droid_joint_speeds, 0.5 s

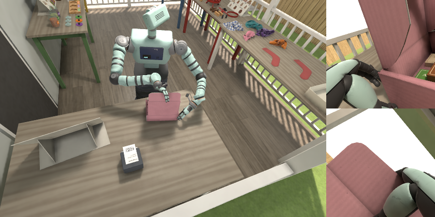R joints 76 23 -63 101 5 -83 104, 587 100 1045, 79 25 -56, 53 17 83, 73, tips 12 -4 104, 17 81 105, 3 81 105. L joints 31 45 -12 91 98 -60 9, 565 223 846, 3 -53 -85, -89 37 -27, 44, tips 12 -11 105, 18 -68 106, 4 -68 105. Torso joints 205. Base. Camera 1258 4 1839, -61 8 -79, 3 100 7

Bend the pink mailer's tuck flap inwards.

[-0.18, -0.03, -0.07, 0.12, -0.07, -0.12, 0.04, 0.15, 0.001, 0.002, 0.001, 0.000, -0.003, 0.002, 0.000, 0.000, 0.000, 0.00, 0.00, 0.00, 0.00, 0.00, 0.00, 0.00, 0.46, 0.000, 0.000, 0.000, 0.000, 0.000, 0.000, 0.000, 0.000, 0.000, 0.001, 0.000, 0.000, 0.000]
